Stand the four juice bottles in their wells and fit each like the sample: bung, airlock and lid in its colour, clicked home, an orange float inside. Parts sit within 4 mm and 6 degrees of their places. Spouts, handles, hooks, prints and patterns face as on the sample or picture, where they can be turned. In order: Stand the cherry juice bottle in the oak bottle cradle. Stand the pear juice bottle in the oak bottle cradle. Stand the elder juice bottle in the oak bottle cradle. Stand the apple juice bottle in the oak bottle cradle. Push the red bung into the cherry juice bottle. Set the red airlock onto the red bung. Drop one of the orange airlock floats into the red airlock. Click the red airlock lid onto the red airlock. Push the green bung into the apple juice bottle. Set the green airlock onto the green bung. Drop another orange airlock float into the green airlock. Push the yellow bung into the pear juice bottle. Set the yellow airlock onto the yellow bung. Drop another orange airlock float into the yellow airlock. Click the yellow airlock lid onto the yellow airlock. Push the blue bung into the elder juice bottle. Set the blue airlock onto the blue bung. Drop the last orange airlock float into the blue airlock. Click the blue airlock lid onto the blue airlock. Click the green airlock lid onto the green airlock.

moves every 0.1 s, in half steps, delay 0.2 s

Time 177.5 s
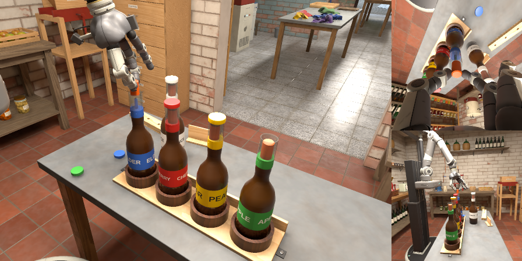C531 R458569426530595504502495600020t500478675i530605672m500520677r470595676e379428397

R498504501t500499500m500501500
R500500500t500498500m500502500
R500496500t500497500m500503500
R500490500t500496500m500504500
R499486498t500491500i500509494m500508500r500514492
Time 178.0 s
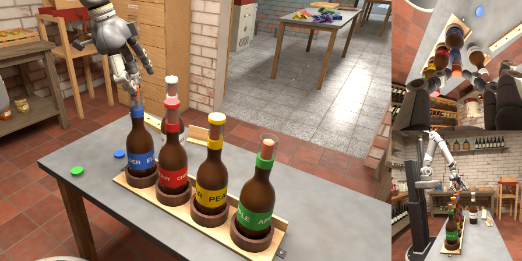C531 R458571426530595505502495600023t500476676i530605672m500522678r470595676e380428400

R500482500i500514489r500519489
R500480500i500511492r500520488
R500488500i500508493r500517488
Ri500508493r500512491
Ri500507494m500501500
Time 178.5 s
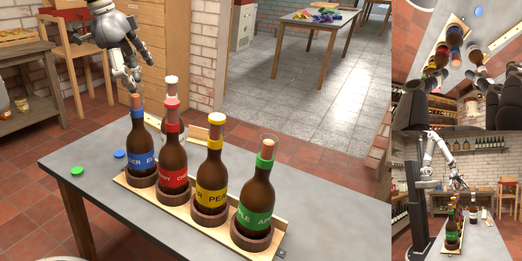C531 R458567426530595505502494600039t500467676i530616665m500530678r470612667e378427396

Rr500504497
Rt500495500m500505500
R493496500t500493500m500507500
R483496504501500502500r500501499
R465508512500500507500
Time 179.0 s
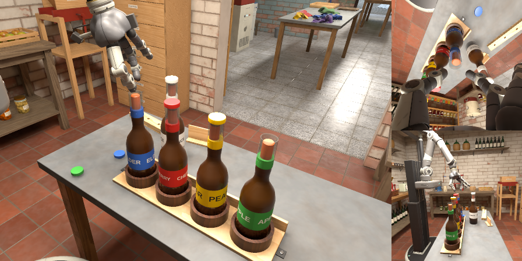C531 R458567426530595505502494600043t500466676i530624657m500532678r470624658e378427395

R451522517497502514500r500502498e493506522
R451538524498502518500e499514552
R456552528497502521500e509524574
R464564529497502524500e520536590
R471578532499502527500e536548602
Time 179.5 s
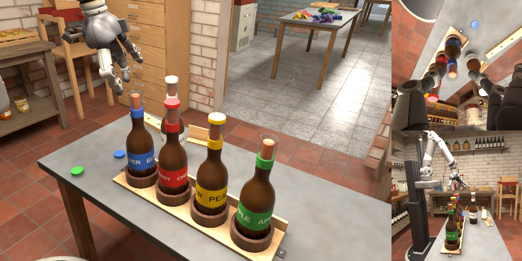C531 R448571429521598504503496600055t500460676i530624657m500538678r470623659e376428399

R477588537500502524500e553556599
R483596538501502516500e564556580
R484598537e562556566
R486598536
R488598540
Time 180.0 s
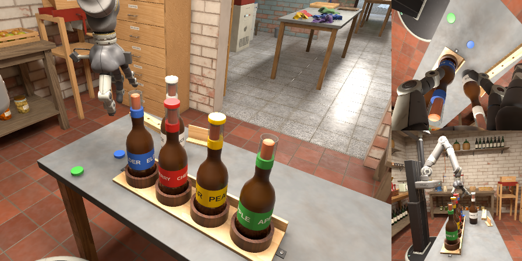C531 R440594439501600501506499600055t500460676i530624657m500538678r470623659e386442426

R488598540
R487598538
R483598538e550572541
R482594537
R483582531
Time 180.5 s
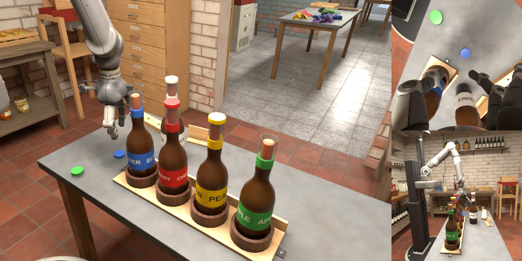C531 R436621449500600501506499600055t500460676i530624657m500538678r470623659e401460442

R487564523
R492542513
R497524507
R499512503
hold
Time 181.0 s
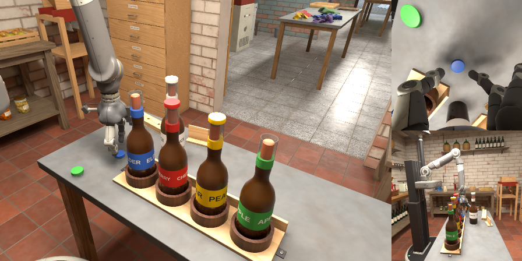C531 R432642456500600501506499600055t500460676i530624657m500538678r470623659e411476449

R501500502
hold
hold
R501518502t500501500m500499500r500502498
R501534502t500510500m500491500
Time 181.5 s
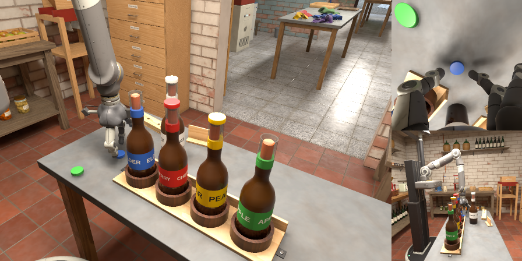C531 R432643457501600502506498600055t500460676i530624657m500538678r470623659e413477448

R503536501t500512500m500489500
R501528502t500512500m500489500
R500514500t500503499m500495499r500502498
Rt500513496i500495504m500479493r500499500
Rt500525490i500493506m500461483r500497503
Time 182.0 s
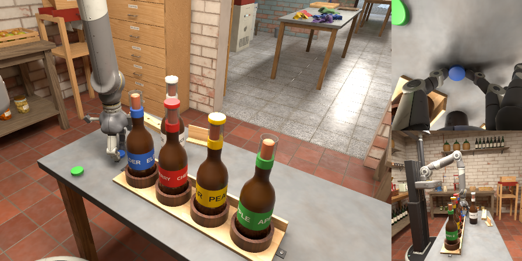C531 R432650457501600502507498600036t500470676i530624657m500529678r470622660e421483447

Rt500532486i500493506m500453476r500494505
R501490502t500532486i500492506r500494505
R501474502t500533486i500492506m500454476r500493505
R504458495i500492506r500494504e452466508
R507446485i500492505r500495503e451456502
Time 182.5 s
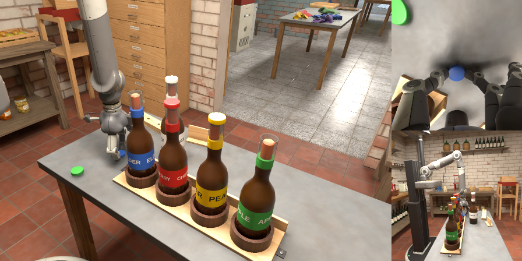C531 R432649457501600502506498600032t500471675i530615665m500526677r470614666e420483447

R511430478i500492505r500494504e454444490
R513416469i500493504r500494504e449432479
R513406467i500493504r500494503e446426471
R512404465498500501500i500494503r500498501
R511404463r500498501
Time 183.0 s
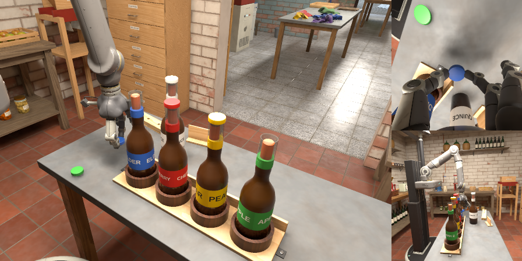C531 R435630451501600503506497600032t500471675i530604672m500526677r470605672e409468445

R511404463i500496502r500497502
R512404465498498501500
R512404465i500497501r500498501e442442447
R516404463e443446445
R518404463497500499500
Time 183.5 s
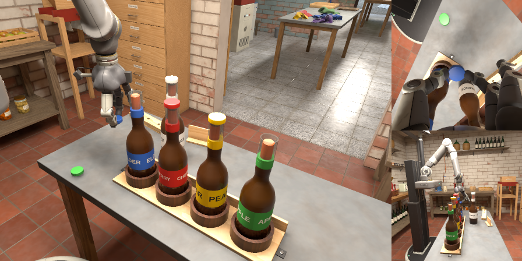C531 R438603442500600503505497600032t500471675i530597675m500526677r470600675e395448432

R523406463497498499500i500499500
R530408462
R543414463
R554424466
R560446471
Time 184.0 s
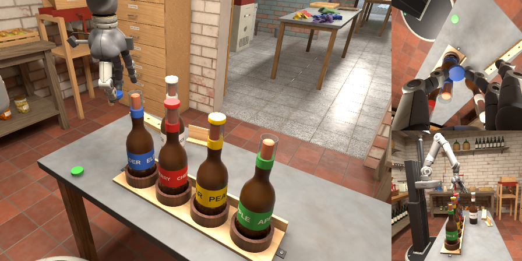C531 R444577431500600503504497600032t500471675i530595676m500526677r470600675e384433412

R560466478e513504505
R546486486
R527500494
R512504497
R506502498
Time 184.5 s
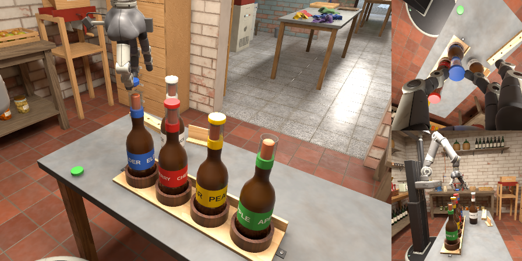C531 R458567425500600502504498600032t500471675i530595676m500526677r470600674e386431406

R503500501
hold
hold
hold
R500508500
R500518500
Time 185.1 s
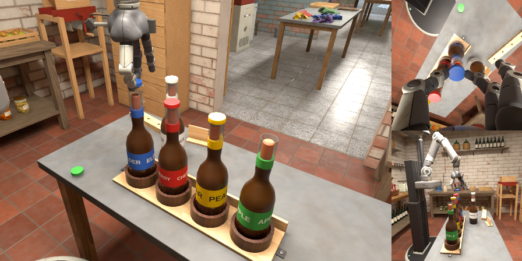C531 R459567425500600502504498600032t500471675i530595676m500526677r470600674e387432407

R500520500
R500518500
R500516500
R500516500
R500520500
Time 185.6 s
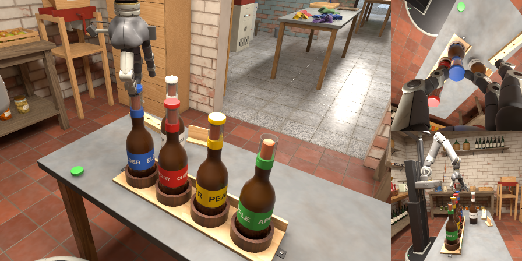C531 R459571425500600502504498600032t500471675i530595676m500526677r470600674e389433410

R500522500
R500528500
R500532500
R500532500
hold
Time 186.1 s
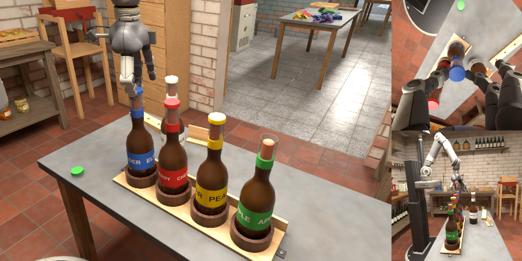C531 R459574425501600502505498600032t500472674i530595676m500527676r470600674e391434412

R501530502498498501500
hold
R501528502
R501518502
R501508502t500523492m500462485r500499500
R500502500t500508498m500486497
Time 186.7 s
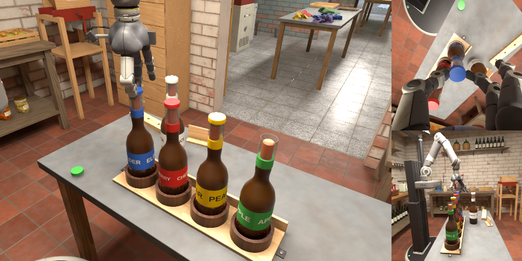C531 R459574425501600502504498600032t500473673i530595676m500528676r470600674e391435412

R500496500t500500499m500501500r500501500
Rt500499499m500502500r500501500
Rt500498499m500503499
R500488500t500497500m500503500e493496500
R500476500t500491501i500514493m500507501r500512493e486492490
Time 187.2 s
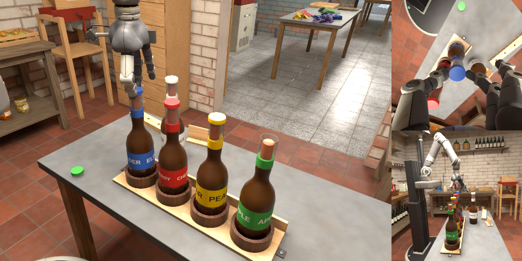C531 R459573425500600502504498600037t500470674i530595676m500530677r470601674e390434411

R498474501i500517491r500513492e487490485
R496480501t500493502i500521488m500505501r500512492e487492485
R481498504t500496501i500516489r500512490
R465518505t500497501i500512490r500512490
R448540509i500506495r500511491
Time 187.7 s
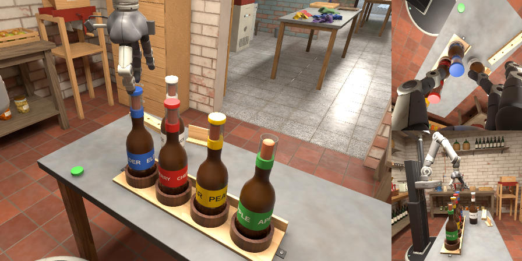C531 R458568425500600502504498600052t500462675i530615665m500537678r470611668e387432408

R439558510
R436572510500498500500i500505496r500507494
R440582507i500504497
R444588507500498500500r500504496e522528550
R447590507r500502498e533532552
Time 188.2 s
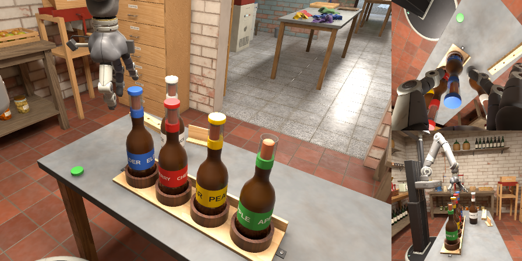C531 R443583428500600501503499600055t500460676i530623659m500538678r470622660e385433411

R447588507503498501500e549534544
R449584503503496501500r500503497e562534530
R465558502e552524513
R481530501e536512500
R488516503e529506497
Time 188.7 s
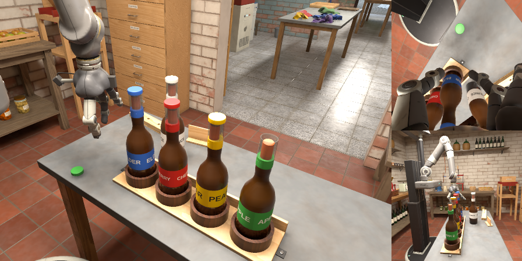C531 R428607429500600501501499600055t500460676i530624657m500538678r470622659e396443425

R489516502
R489518502
R488518501
R487518502e527510496
R488518503e521512503
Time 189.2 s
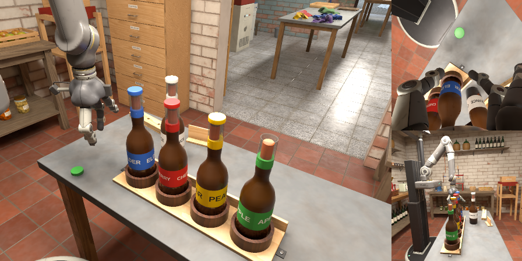C531 R425612430500600502501498600055t500460676i530624657m500538678r470622659e404446425

R487518502e521512505
R484520499e500518524
R483524500e464526554
R481528504500498500500e448534565
R479528505e453534559
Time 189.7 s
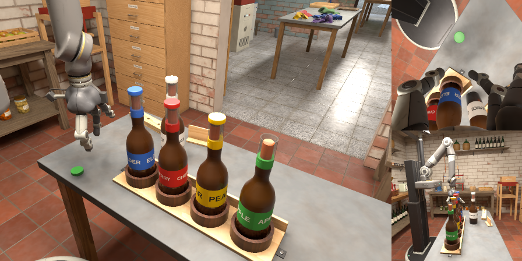C531 R421618430500600502501498600055t500460676i530625657m500538678r470622659e409450427

R479528502
R479528502
R465544505
R447566505500498500500
R445570504
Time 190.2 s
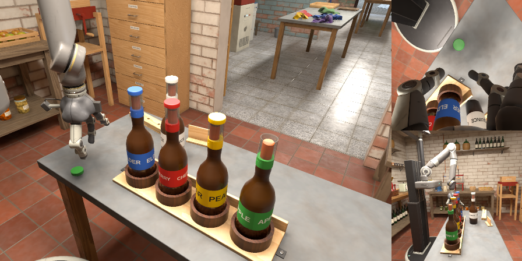C531 R415626431500600502500498600055t500460676i530625657m500538678r470622659e398460442

R452560504e403586559
R467544501e416568540
R481528501e447544522
R491514501e468528510
R497506499
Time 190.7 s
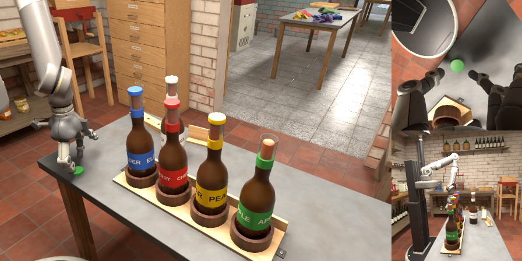C531 R403642432500600501499499600055t500460676i530625657m500538678r470622659e376482460

R499502498
hold
R500500500
hold
Rt500501500m500499500r500503497
R500512500t500510500m500491500e478522507
R502530499t500512500m500489500e462550516
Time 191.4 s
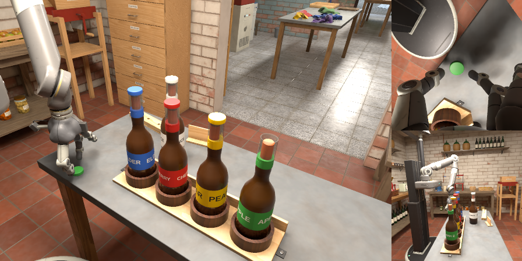C531 R402643432500600502499498600055t500460676i530625657m500538678r470622659e371485461

R501536497t500512500m500489500r500503497
R500530500t500505499i500499501m500493499r500502498
R502520499t500514496i500494505m500479493r500499500
Ri500493506m500478492r500498501
Rt500515496i500492506m500477493r500498501
